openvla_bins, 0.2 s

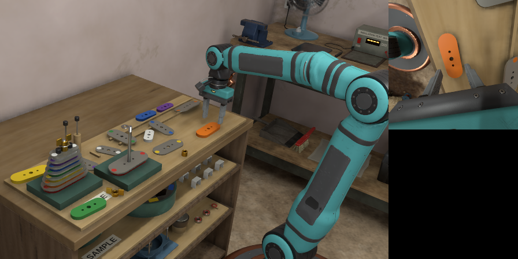R 65 -43 1624, -11 88 46, -82 -34 46, 53. Camera 772, 10 -88 -47

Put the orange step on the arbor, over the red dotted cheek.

129 128 129 128 128 128 124
